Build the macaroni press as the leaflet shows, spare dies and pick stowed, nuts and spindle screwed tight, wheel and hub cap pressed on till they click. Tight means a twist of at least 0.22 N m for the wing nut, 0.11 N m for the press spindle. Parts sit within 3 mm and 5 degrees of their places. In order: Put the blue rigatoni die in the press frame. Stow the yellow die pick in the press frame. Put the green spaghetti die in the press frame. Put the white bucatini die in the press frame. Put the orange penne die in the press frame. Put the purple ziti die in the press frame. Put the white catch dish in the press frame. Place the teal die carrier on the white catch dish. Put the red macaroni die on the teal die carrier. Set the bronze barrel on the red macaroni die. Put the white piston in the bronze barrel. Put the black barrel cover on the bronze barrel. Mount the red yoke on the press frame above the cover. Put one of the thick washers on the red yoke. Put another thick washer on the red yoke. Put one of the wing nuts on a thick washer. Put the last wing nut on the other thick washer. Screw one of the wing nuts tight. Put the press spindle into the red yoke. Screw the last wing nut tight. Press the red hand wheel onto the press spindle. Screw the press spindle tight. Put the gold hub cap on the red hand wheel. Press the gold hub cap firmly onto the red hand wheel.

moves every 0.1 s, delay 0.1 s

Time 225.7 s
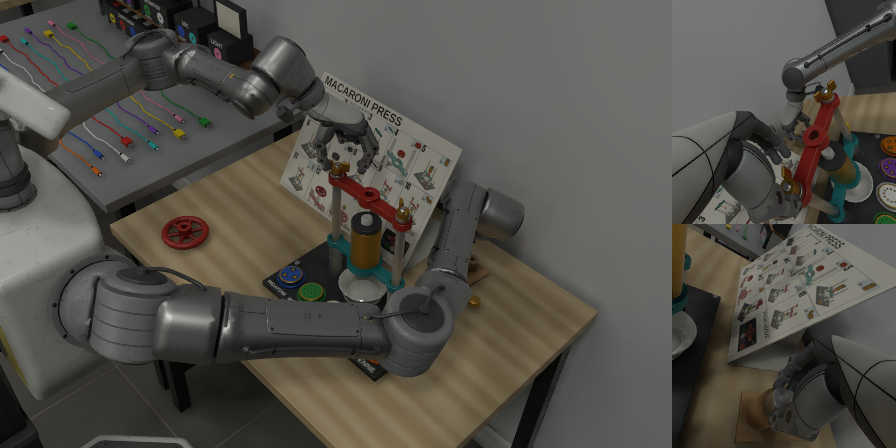C542 R569758512500600500478500597023t515529634i526567636m507568635r489546560e532699413 L510701518500600501400500495050t513482634i525416635m507416635r489456571e415676566

Rt501515496 L520499513
Rt501515496 L525499500
Rt500515496 L521499487
Rt500514496 L512499476t501495500
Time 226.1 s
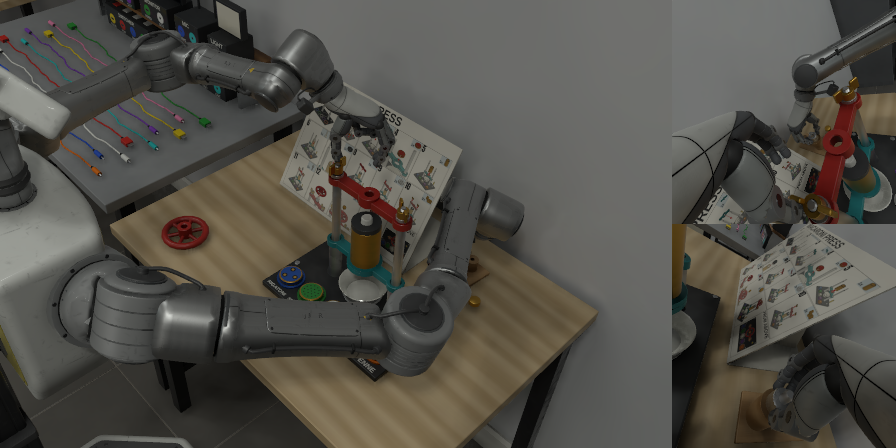C542 R569758512500600500478500597023t515529634i526567636m507568635r489546560e532699413 L520701520499600501400499495055t512487634i525416635m507416635r489456571e420675562

Rt500514496 L498499472t501494500
Rt500515496 L484499475
Rt500515497 L474500487
Rt500515497 L471500502e483501515
